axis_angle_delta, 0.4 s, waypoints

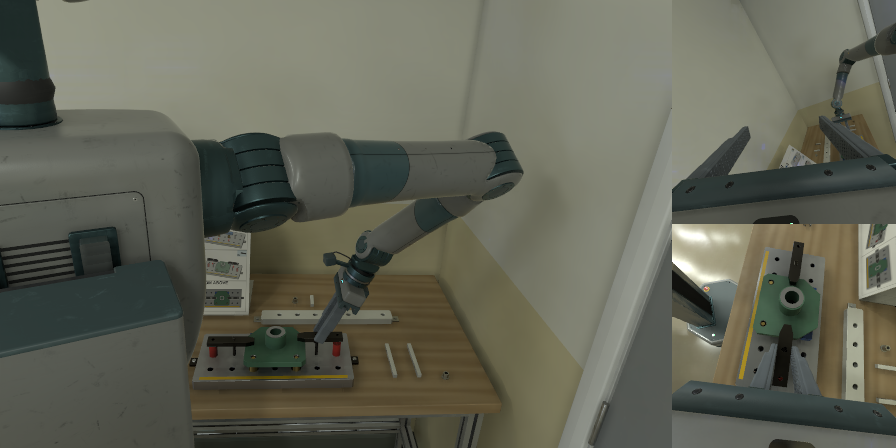R 353 -496 89, 17 40 -90, 93 -38 0, 26. L 597 49 616, 4 -100 -7, -94 -1 -35, 128. Base. Camera -497 -53 805, 80 -44 -41, -46 -89 6

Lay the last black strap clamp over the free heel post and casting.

right position: 0.0 0.0 -1.3; rotation: 0.55 0.39 -0.74 0.2; gripper: 1.5
left position: 0.0 0.0 0.0; rotation: -0.82 -0.56 -0.08 0.1
base: 0.0 0.0 0.0
